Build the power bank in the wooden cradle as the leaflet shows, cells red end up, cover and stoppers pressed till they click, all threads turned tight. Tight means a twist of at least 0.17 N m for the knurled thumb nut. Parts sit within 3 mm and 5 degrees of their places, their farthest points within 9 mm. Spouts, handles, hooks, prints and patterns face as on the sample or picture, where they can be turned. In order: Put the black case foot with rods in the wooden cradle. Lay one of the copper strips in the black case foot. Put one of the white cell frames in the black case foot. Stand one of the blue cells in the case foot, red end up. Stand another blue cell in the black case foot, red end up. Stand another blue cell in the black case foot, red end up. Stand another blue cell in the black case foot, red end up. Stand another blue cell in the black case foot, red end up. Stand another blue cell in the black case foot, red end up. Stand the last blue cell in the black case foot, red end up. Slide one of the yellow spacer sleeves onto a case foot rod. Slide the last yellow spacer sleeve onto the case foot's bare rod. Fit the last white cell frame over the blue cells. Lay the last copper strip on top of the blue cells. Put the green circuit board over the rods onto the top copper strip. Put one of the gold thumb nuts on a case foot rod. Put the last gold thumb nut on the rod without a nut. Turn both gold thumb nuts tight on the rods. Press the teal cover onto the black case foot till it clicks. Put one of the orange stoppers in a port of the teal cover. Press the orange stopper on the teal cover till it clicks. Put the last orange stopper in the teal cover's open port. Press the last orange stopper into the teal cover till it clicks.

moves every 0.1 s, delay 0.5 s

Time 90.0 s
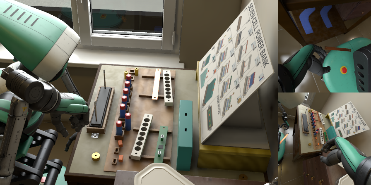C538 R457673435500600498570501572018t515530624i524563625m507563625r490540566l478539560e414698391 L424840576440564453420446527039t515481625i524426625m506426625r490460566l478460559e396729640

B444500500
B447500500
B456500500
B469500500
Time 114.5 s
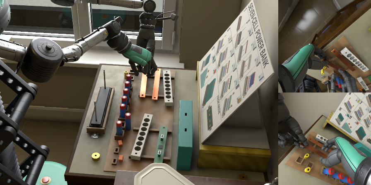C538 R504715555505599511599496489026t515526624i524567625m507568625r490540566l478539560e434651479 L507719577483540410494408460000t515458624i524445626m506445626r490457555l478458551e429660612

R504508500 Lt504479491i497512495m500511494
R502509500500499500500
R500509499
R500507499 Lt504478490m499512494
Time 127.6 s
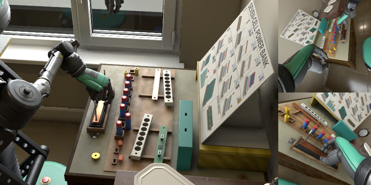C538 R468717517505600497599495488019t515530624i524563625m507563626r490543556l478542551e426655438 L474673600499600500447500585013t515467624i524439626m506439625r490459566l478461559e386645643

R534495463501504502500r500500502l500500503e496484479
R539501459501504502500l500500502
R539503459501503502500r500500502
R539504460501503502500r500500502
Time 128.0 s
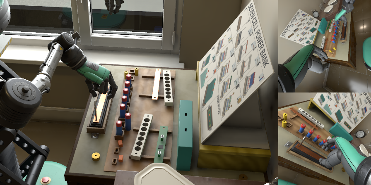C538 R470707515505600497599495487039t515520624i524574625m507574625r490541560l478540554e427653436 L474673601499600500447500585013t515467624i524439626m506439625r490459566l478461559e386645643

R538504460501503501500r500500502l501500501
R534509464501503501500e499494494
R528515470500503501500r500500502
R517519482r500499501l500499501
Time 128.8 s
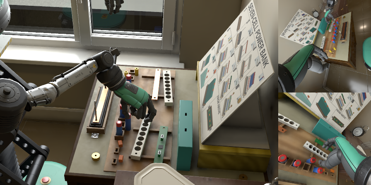C538 R500708484499600499598500479046t514516624i524577625m507578625r490541565l479540559e424644423 L474673600499600500447500585013t515467624i524439626m506439625r490459566l478461559e386645643

hold
R500505499t501505500i500495500m500495500
R499511499
R499514500t500505500i500495500
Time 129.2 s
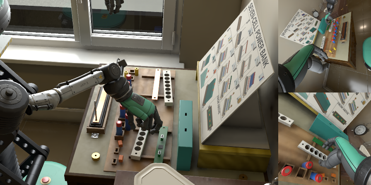C538 R503714481499600499597501478046t514516624i524577625m507578625r490540566l479539560e424646424 L474673600499600500447500585013t515467624i524439626m506439625r490459566l478461559e386645643

R499512500t500504500i500495500m500495500
R500508500t500504500i500495500
R500505500t500504500i500495500m500495500
Rt500504500i500495500m500495500
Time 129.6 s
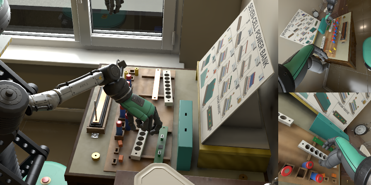C538 R503716481499600498597500478042t515518624i524575625m507575625r490540566l479539560e424646424 L474673600499600500447500585013t515467624i524439626m506439625r490459566l478461559e386645643

R500501499t500505500i500495500m500495500
Rt500505500i500495500m500495500
Rt500503500i499499500m500499500
Rt501508498i499497499m499498499r500500499l500501499
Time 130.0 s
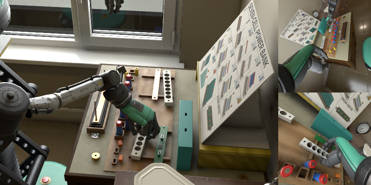C538 R502720481499600499598500478031t515524624i524569625m507570625r490540566l479539560e423648425 L474673600499600500447500585013t515467624i524439626m506439625r490459566l478461559e386645643

Rt501514496i499495498m499496498r500500497l501500497
Rt501515496i499493498m499494498
Rt501515496i499491498m500492497r500500497l501501497
Rr500500497l501500497
Rr500500497
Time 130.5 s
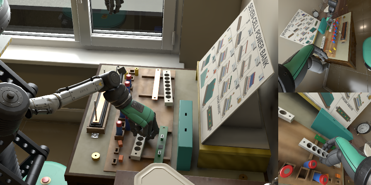C538 R502721481499600499597500478025t515525625i524565626m507566626r490540566l479539560e423649426 L474673601499600500447500585013t515467624i524439626m506439625r490459566l478461559e386645643

Rr500500497l500500498
hold
Rr500501497l500500498
R500499500
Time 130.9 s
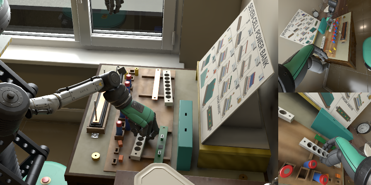C538 R502721481499600499597500478023t515527624i524565626m506565625r490540563l479540556e423649426 L474673600499600500447500585013t515467624i524439626m506439625r490459566l478461559e386645643

R499490500l500501498
R499479501e501490494
R499470502r499501499e502486493
R496466504e502486493
R489467512r499501499l500501499
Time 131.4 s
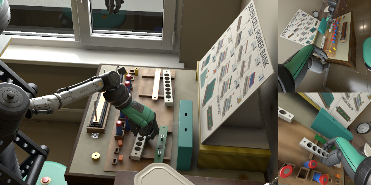C538 R502721481499600499597500478023t515527624i524565626m506565625r491540558l479539553e423649426 L474673600499600500447500585013t515467624i524439626m506439625r490459566l478461559e386645643

R481471520500498500500
R473477529500497500500
R468483534500496500500r500502499
R466488537500496501500e506501509
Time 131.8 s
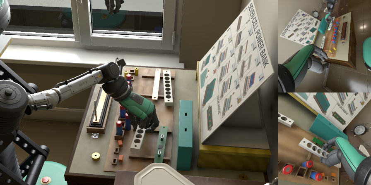C538 R502712481500600499597500478023t515527624i524565626m506565625r490541557l479541552e424645424 L474673600499600500447500585013t515467624i524439626m506439625r490459566l478461559e386645643

R466489536500496501500e508501511
R466488536500497500500e509502514
R466489535500497500500e510504517
R469488534500496501500
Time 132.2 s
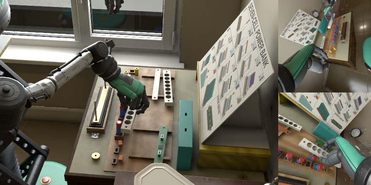C538 R493700490500600499598500480023t515527624i524565626m506565625r490542556l478541551e424642422 L474673600499600500447500585013t515467624i524439626m506439625r490459566l478461559e386645643

R472491530
R480498521500498501500
R489505511
R496505504500499500500
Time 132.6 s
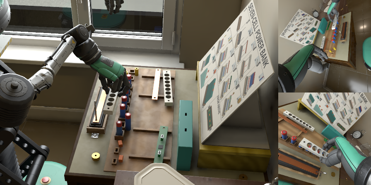C538 R478696506500600499599500486023t515527624i524565626m506565625r490543556l478542551e427643427 L474673600499600500447500585013t515467624i524439626m506439625r490459566l478461559e386645643

R499502501
hold
hold
R501501500501501500500
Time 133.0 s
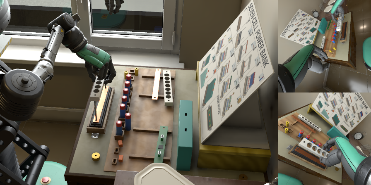C538 R468694517499600498599500489023t515527624i524565626m506565625r490543556l478542551e431646435 L474673601499600500447500585013t515467624i524439626m506439625r490459566l478461559e386645643

R501502500502501500500
R501503500502501500500
R500503500
R500504500
R500504500
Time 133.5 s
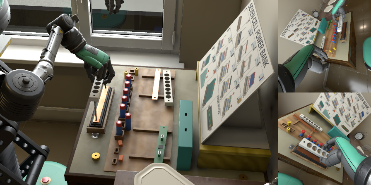C538 R468694517500600499599500490023t515527624i524565626m506565625r490543556l478542551e431646435 L474673600499600500447500585013t515467624i524439626m506439625r490459566l478461559e386645643

hold
hold
R500500500
hold
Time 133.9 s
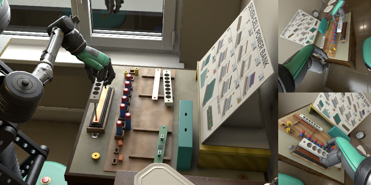C538 R468696517500600501599500489023t515527624i524565626m506565625r490543556l478542551e430647435 L474673600499600500447500585013t515467624i524439626m506439625r490459566l478461559e386645643

R500501500
R500509500
R500519500
R499526500500500499500e497507502
R499528500499500499500
R500528500
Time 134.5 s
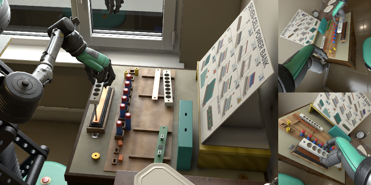C538 R468697517500600501599500489023t515527624i524565626m506565625r490543556l478542551e430648435 L474673600499600500447500585013t515467624i524439626m506439625r490459566l478461559e386645643

R500526500
R500519500
R500512500
R500505500
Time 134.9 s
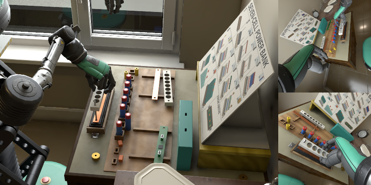C538 R468705517500600500599500489023t515527624i524565626m506565625r490543556l478542551e429650435 L474673600499600500447500585013t515467624i524439626m506439625r490459566l478461559e386645643

hold
hold
Rt500511497i499494498m500495498
Rt500504499i500498499m500498499
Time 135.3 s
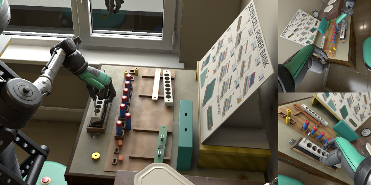C538 R468715517500600500599500489023t515527624i524565626m506565625r490543556l478542551e427654437 L474673600499600500447500585013t515467624i524439626m506439625r490459566l478461559e386645643

R500499500t500499500i500501500m500501500
R500496500t500499500i500502500
R500487499t500498500i500502500m500502500
R502478495t500498500i500503500m500503500e504488493
R508474482500497500500t500495500i500506500m500506500r500499501l500499501
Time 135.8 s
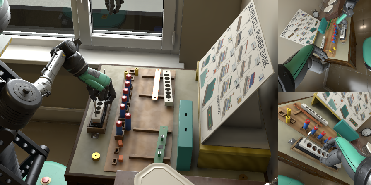C538 R468716517500600500599500489024t515527624i524565626m507565625r490543556l478542551e427654437 L474673601499600500447500585013t515467624i524439626m506439625r490459566l478461559e386645643

R514476469500494500500t500496500r500499502
R519478459499493501500r500498506l501498505
R521478455499492501500r500499504l501499504
R521479453500491500500r500498507e480473463
